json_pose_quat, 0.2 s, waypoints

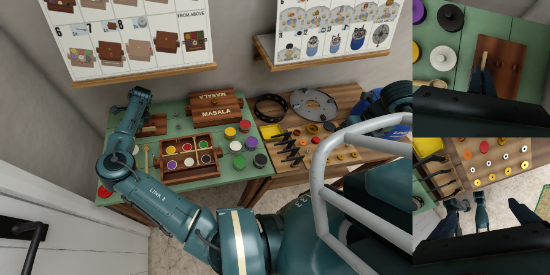R 320 -201 153, 0 0 -100, 0 -100 0, 110. L 519 568 39, -2 43 -90, 100 6 1, 5. Base. Camera 33 263 686, 54 -1 -84, -6 -100 -3
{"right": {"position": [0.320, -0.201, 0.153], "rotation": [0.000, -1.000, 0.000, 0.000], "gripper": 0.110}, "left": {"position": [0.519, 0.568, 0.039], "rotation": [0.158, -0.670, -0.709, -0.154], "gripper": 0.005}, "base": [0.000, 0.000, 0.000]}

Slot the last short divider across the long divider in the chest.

{"left": {"position": [0.510, 0.553, 0.064], "rotation": [0.151, -0.718, -0.660, -0.163], "gripper": 0.000}}
